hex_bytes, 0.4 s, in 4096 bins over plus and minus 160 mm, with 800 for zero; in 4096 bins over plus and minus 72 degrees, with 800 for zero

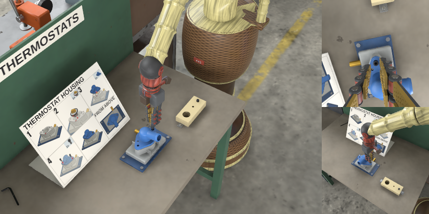R -45 1272 1095, -1 100 -1, 73 0 -69, 18. Camera 1405, -1 74 67, 100 1 0

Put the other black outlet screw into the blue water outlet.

B5681F6117FE8097B1D55
